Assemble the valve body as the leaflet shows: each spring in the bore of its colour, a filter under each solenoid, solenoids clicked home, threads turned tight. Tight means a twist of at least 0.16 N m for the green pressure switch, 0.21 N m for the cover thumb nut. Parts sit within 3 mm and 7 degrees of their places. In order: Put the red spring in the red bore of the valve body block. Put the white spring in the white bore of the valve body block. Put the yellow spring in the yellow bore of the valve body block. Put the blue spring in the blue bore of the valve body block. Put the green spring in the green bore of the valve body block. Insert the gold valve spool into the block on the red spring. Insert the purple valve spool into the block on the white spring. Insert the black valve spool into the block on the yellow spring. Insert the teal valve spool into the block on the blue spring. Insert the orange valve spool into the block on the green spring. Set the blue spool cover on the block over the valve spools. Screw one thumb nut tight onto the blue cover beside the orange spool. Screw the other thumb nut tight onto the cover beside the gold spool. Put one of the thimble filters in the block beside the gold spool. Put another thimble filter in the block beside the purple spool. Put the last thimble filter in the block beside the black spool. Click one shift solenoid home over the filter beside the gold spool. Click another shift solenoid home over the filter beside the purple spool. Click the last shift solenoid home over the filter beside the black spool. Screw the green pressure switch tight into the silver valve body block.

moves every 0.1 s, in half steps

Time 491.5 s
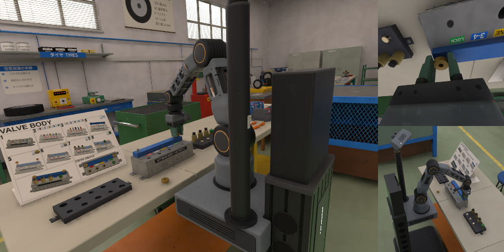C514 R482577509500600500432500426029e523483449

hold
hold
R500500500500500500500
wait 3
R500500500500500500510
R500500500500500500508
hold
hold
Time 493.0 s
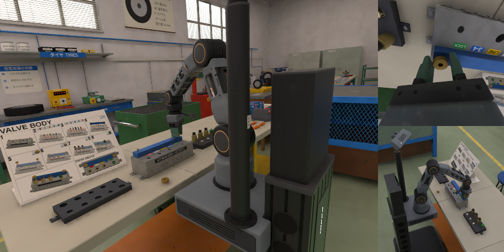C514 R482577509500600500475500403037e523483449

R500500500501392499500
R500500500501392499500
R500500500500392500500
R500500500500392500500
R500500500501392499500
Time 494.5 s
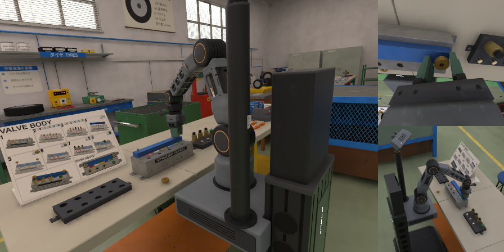C514 R482577509500600500530500595037e523483449

R501500501500392500500
R501500501501392499500
R500500500501394499500
R499500499501392499500
R500500500501392499500
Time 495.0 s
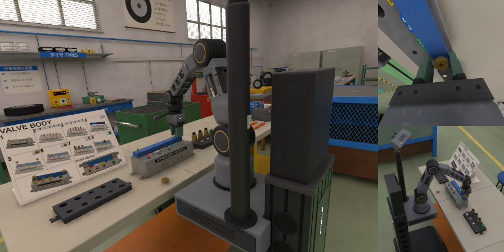C514 R482577509500600500434500575037e523483449

R500500500500394500500
R500500500500396500463
R500500500501428499500
R500500500501472499500
hold
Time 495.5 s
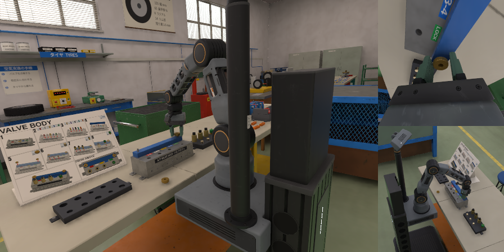C514 R482577509500600500401500512033e523483449

hold
hold
R499500501500504500500
R499500501499540501500
R499500501499586501500
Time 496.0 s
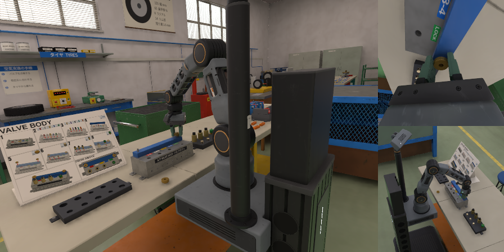C514 R482577509500600500403500525028e523483449

R499500501499610501500
R499500501499616501500
R500500500500618503500
R500500500501616501500
R500500500500618500500
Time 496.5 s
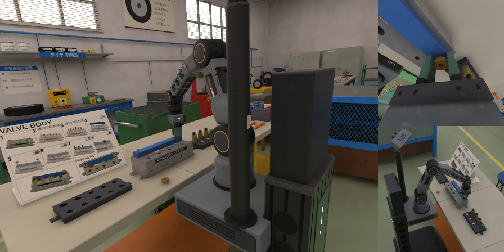C514 R482577509500600500476500597028e523483449

R500500500499616501500
R500500500499618501500
R500500500499618501500
R501500499499616501500
R500500497499616501500
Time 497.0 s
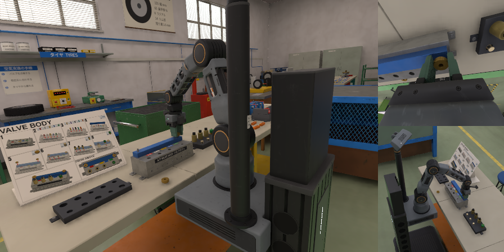C514 R482577509500600500577500564028e522483449

R500500497499616501500
R500500497499618501500
R500500497500616503500
R499500499500616503500
R499500499499616501500
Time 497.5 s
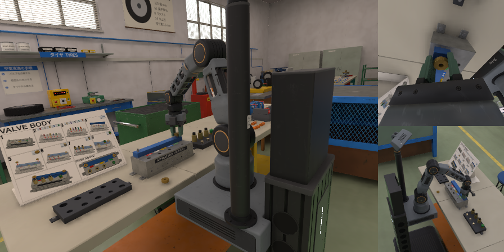C514 R482577509501600500592500460028e522483449

R499500499500618503500
R497500497500618503500
R497500497500616503500
R499500499500616503500
R497500500500616503500
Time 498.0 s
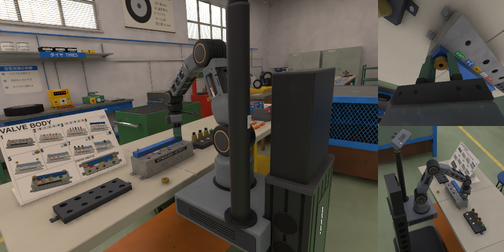C514 R482577509501600500504500400028e523483449

R497500500500616503500
R497500500500614503500
R497500500500578500500
R497500500500530500500
hold
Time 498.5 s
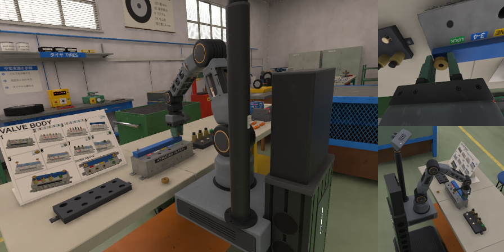C514 R482577509501600500432500426028e522483449

hold
R497500500500500500510
R497500500501500501508
hold
hold
hold
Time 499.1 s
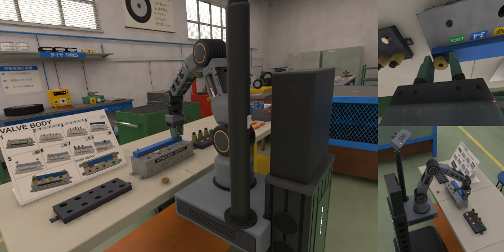C514 R482577509500600500432500427037e523483449

hold
R500500500500482500500
R500500500499440499500
R500500500499404499500
R500500500500392500500
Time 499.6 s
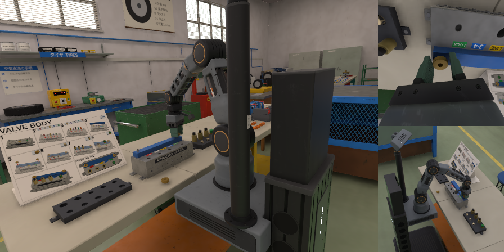C514 R482577509500600500467500406036e522483449

R500500500500392500500
R500500500501392499500
R500500500501390499500
R500500500500390500500
R501500501500390500500
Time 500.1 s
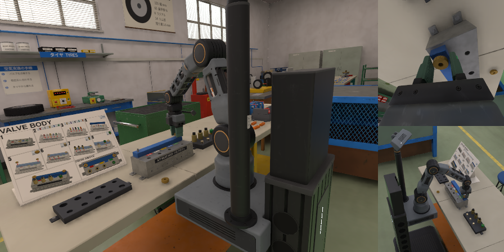C514 R482577509500600500565500424036e522483449

R501500501500392500500
R500500500501392499500
R500500500501390499500
R500500500499390499500
R500500500499392499500
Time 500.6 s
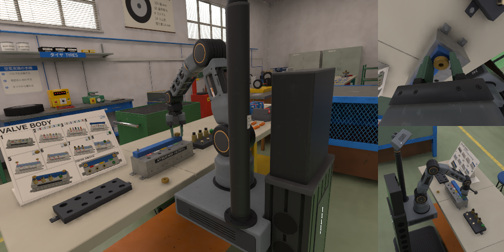C514 R482577509500600500598500517036e522483449

R500500500501392499500
R500500500501390499500
R500500500500390500500
R500500500500390500500
R500500500501392499500
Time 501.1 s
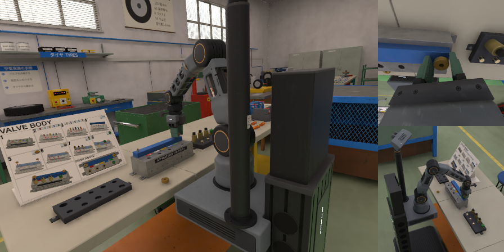C514 R482577509500600500535500594036e523483449

R500500500501392499500
R500500500500390500500
R500500500500390500500
R500500500501390499500
R500500500501392499500
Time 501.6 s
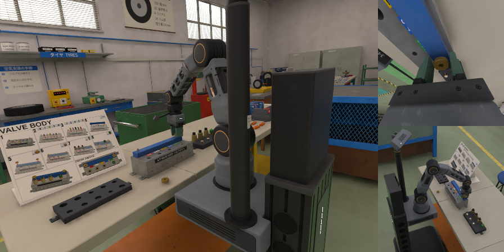C514 R482577509500600500437500577036e522483449

R500500500500392500500
R500500500500390500500
R500500500501390499500
R500500500501392499500
R500498500500408500463
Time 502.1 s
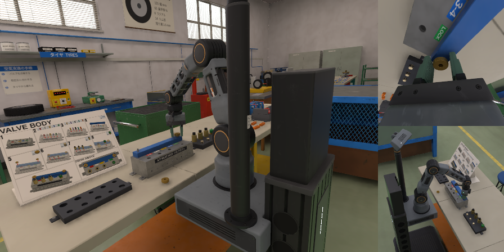C514 R482577509500600500401500485036e522483449

R500498500500450500500
R500500500
hold
hold
hold
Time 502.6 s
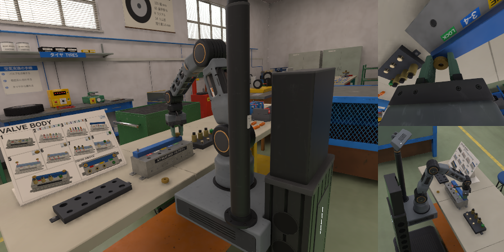C514 R482577509500600500407500463029e523483449

R499500499500518500500
R499502499500560500500
R500502500499596501500
R500502500499608501500
R500502500499610501500
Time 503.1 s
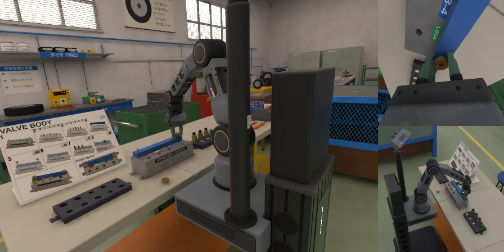C514 R482577509500600500403500524029e522483449

R499502499499610501500
R499502499500610500500
R499502499500610500500
R499502499500610503500
R500502500500610503500
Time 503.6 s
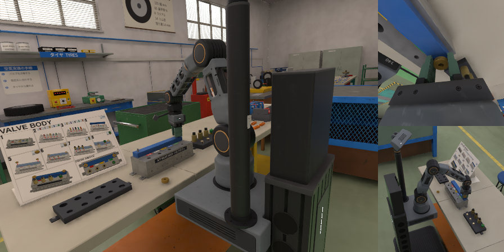C514 R482577509500600500471500596029e522483449

R500502500499610501500
R500502500500610500500
R499502499500610500500
R499502499499610501500
R499502499499608501500
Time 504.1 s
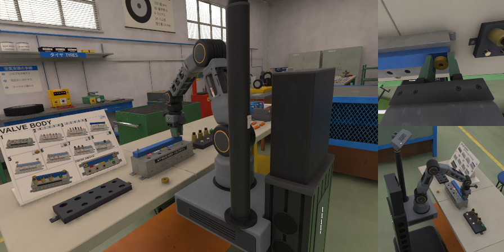C514 R482577509500600500568500573029e522483449

R499502499499610501500
R499502499500610503500
R499502499500610503500
R499502499499608501500
R499502499499610501500
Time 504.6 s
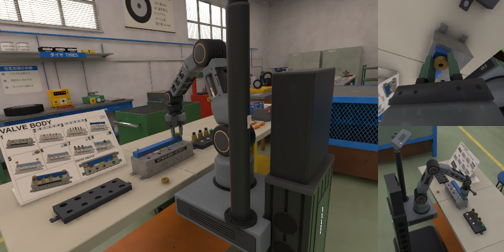C514 R482577509501600500597499478029e522484449

R499502499500610503500
R499502499500608503500
R499502499500610503500
R499502499500610503500
R499502499500608503500
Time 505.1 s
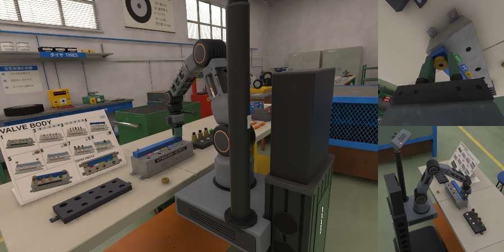C514 R482577509500600500530500405029e522483449

R499502499500608500500
R499502499500610500500
R499502499499610501500
R497502500499592501500
R497502500500550500500
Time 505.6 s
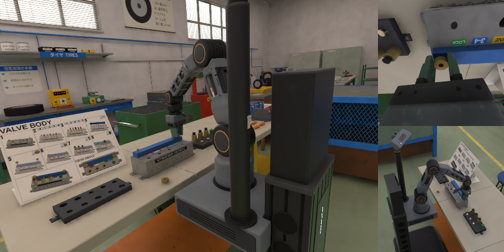C514 R482577509500600500437500422029e522484449

hold
hold
R500500500500500500500
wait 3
R500500500500500500510
R500500500500500500508
hold
hold
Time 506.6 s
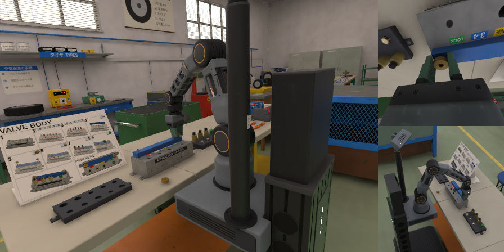C514 R482577509500600500432500427029e522484449

hold
hold
hold
R499500501500470500500
R497500500500426500500
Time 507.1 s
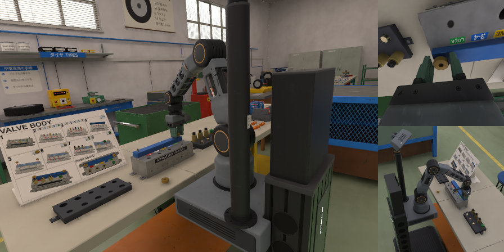C514 R482577509500600500439500421037e522484449

R499500499500400500500
R500500500500392500500
R500500500500390500500
R500500500501390499500
R500500500501392499500
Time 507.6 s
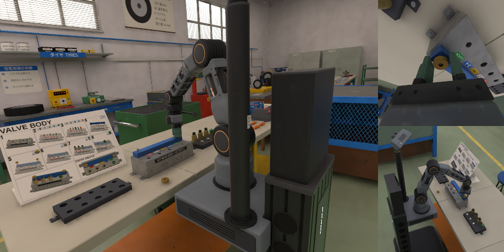C514 R482577509500600500534500406037e522484449

R500500500500390500500
R500500500500390500500
R500500500500392500500
R500500500501392499500
R500500500501390499500
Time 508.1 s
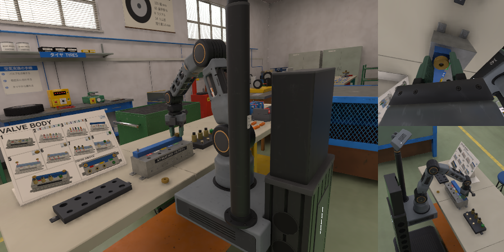C514 R482577509500600500598500482037e522483449

R500500500500390500500
R500500500499392499500
R500500500500392497500
R500500500501390499500
R500500500500390500500
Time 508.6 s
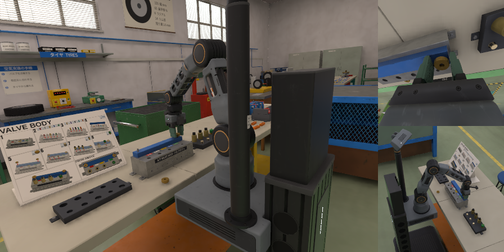C514 R482577509500600500565500576037e522484449

R501500501500392500500
R500500500501392499500
R500500500501392499500
R500500500500392500500
R500500500500390500500
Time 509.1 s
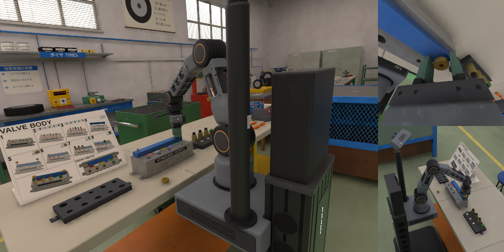C514 R482577509500600500468500595037e522484449

R500500500501390499500
R500500500501390499500
R500500500500390500500
R500500500500390500500
R500500500501392499500
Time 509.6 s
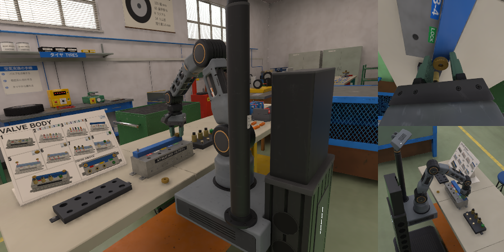C514 R482577509500600500402500520037e522484449

R500500500501392499463
R500500500500418500500
R500500500500464500500
hold
hold
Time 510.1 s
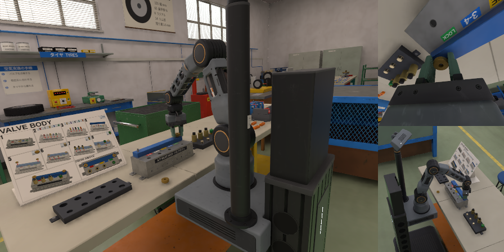C514 R482577509500600500407500464029e522484449

hold
hold
R499500499500530500500
R499500499499574501500
R499500499499602501500
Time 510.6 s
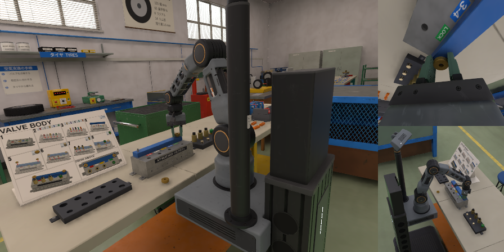C514 R482577509500600500400500499029e522484449

R499500499499610501500
R499500499500610503500
R499500499500610503500
R499500499499610501500
R499500499499612501500
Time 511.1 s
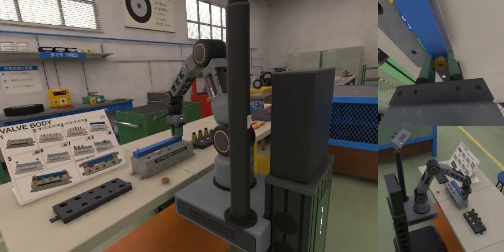C514 R482578509500600500448500586029e522484449

R499500499499610501500
R499500499499610501500
R499500499499612501500
R499500499500612500500
R499500499499610501500
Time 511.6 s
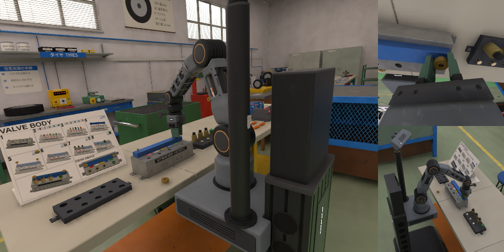C514 R482578509500600500548500588029e522484449

R499500499500610503500
R499500499499610501500
R499500499499610501500
R499500499499610501500
R499500499500612503500
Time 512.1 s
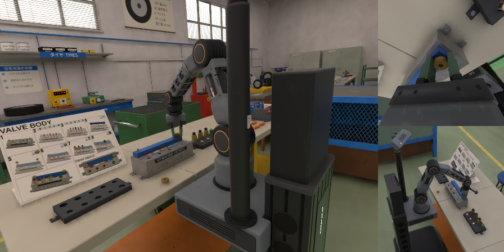C514 R482578509501600500600499503029e522484449

R499500499500610503500
R499500499500610503500
R499500499499610501500
R499500499500610503500
R499500499500610503500
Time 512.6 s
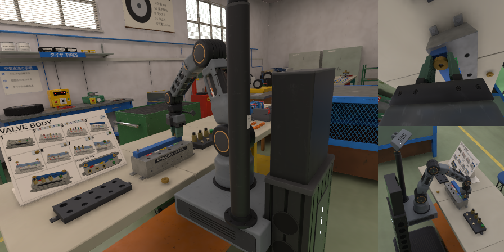C514 R482578509501600500553500415029e522484449

R499500499500610503500
R499500499500610503500
R499500499500610503500
R499500499500612500500
R499500499500610500500
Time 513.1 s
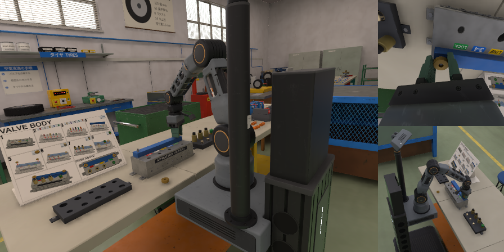C514 R482578509500600500454500411029e522484449

R499500499499580501500
R499500499499538501500
hold
hold
R499500499500500500510
R499500499500500500508
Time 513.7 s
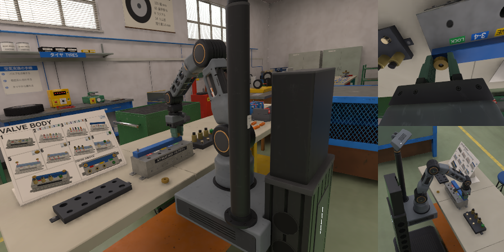C514 R482578509501600500432500427029e522484449

hold
hold
R500500500500490500500
R500500500500450500500
R500500500500410500500
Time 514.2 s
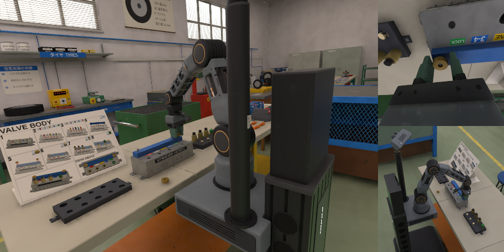C514 R482578509500600500445500416037e522484449

R501500501500394500500
R501500501500390500500
R500500500501390499500
R500500500501392499500
R500500500500390500500
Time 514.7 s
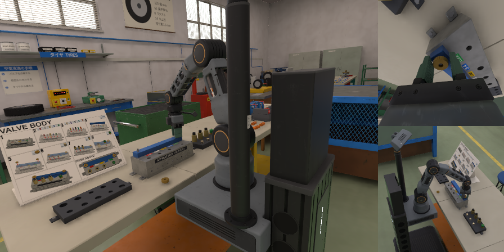C514 R482578509500600500543500410037e522484449

R500500500500390500500
R500500500501392499500
R500500500501392499500
R500500500499390499500
R500500500499392499500
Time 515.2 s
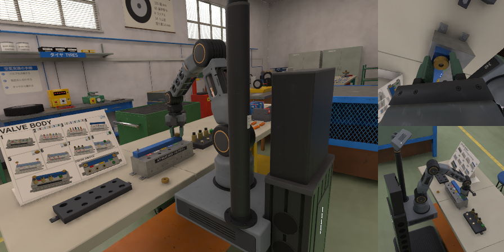C514 R482578509500600500600500492037e522484449

R500500500501392499500
R500500500501390499500
R500500500500390500500
R500500500500390500500
R500500500501390499500
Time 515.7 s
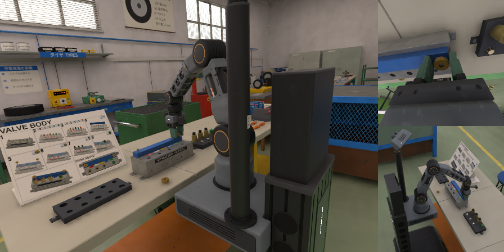C514 R482578509500600500557500582037e522484449

R500500500501392499500
R500500500500392500500
R500500500500390500500
R500500500501390499500
R500500500501390499500
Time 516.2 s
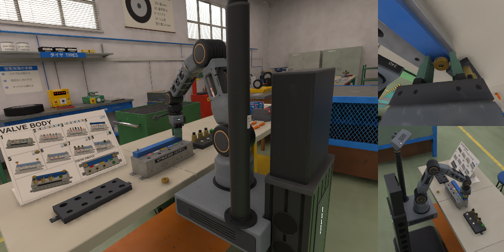C514 R482578509500600500458500591037e522484449

R500500500501392499500
R500498500501392499500
R500498500500392500500
R500500500500390500500
R500502500501390499500
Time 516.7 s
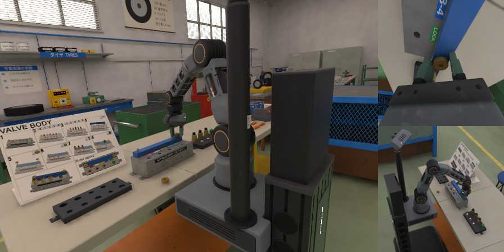C514 R482578509500600500401500510037e522484449

R500500500501402499463
R500500500500442500500
hold
R500500500500498500500
hold
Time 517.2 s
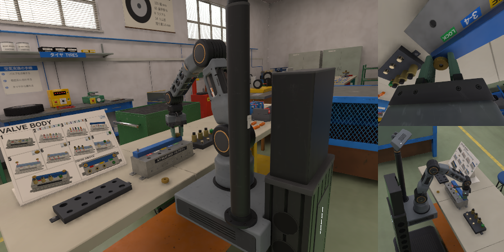C514 R482578509500600500407500464029e522484449

hold
R499500499500512500500
R499500499500554500500
R499500499499596501500
R499500499499616501500
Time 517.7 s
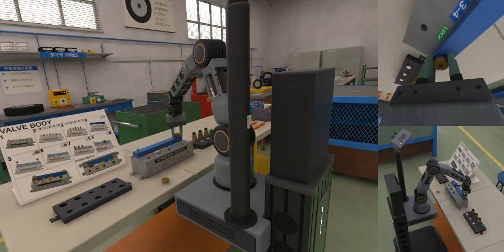C514 R482578509500600500400500501029e522484449

R499500499499618501500
R499500499499618501500
R499500499499618501500
R499500499500618503500
R499500499500618503500
